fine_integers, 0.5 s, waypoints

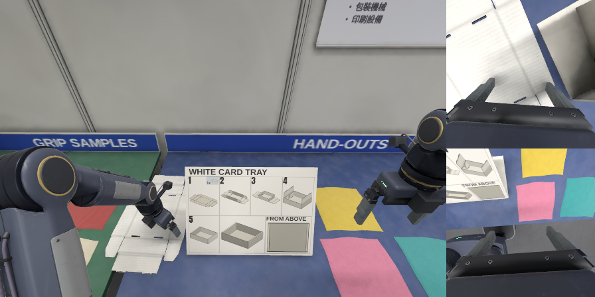R 329 -360 1113, 0 0 -100, 0 -100 0, 110. L 494 212 826, 16 -11 -98, -56 -83 0, 110. Base. Camera 59 0 1510, 80 0 -61, 0 -100 0
32939,-35981,111326,-31413,-2,29,11000,49435,21181,82552,29331,-8889,2932,11000,0,0,0

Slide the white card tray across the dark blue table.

32955,-35993,111256,-31418,-9,34,11000,54639,22217,82568,29325,-8886,2943,11000,17,-14,1
